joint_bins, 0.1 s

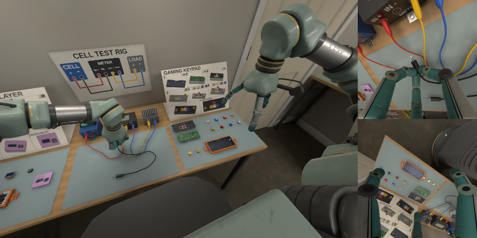R joints 109 76 -81 124 -125 142 86, 335 -381 284, 0 0 -100, 0 100 0, 142, tips 0 -82 147, 71 41 147, -71 41 147. L joints 96 17 -117 92 -123 87 -35, 546 112 57, 17 20 -96, 6 -98 -19, 4, tips 0 12 146, 5 -8 144, -6 -7 144. Torso joints 335. Base. Camera 101 -32 590, 65 -26 -71, -37 -93 0

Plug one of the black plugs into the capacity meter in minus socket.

128 128 128 128 128 128 128 255 128 128 128 128 128 128 128 128 128 127 127 128 124 129 127 125 20 128 128 128 128 128 128 128 128 128 128 128 128 128
